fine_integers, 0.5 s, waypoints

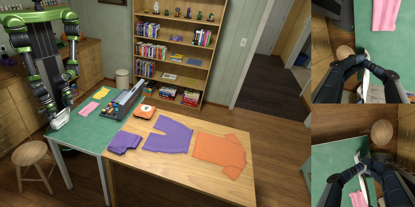R 555 -336 944, -21 -7 -98, -94 -25 22, 0, tips 0 -6 142, 12 6 144, -12 4 144. L 504 -172 951, -21 -7 -98, 94 25 -22, 0, tips 0 6 141, 12 -4 144, -12 -4 144. Base. Camera 1799 -695 1895, -49 65 -58, 77 63 6
55487,-33613,94428,23387,-17987,-1837,0,0,-618,14179,1151,583,14438,-1152,438,14443,50360,-17161,95068,-18376,-23833,2807,0,0,565,14138,1152,-426,14370,-1152,-438,14401,0,0,0

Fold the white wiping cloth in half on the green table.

57496,-32900,91237,23394,-17987,-1813,56,0,1045,13253,1151,-896,13725,-1151,-982,13733,52624,-16334,91837,-18383,-23840,2807,0,0,-961,13286,1151,871,13728,-1152,956,13699,3,-14,-3
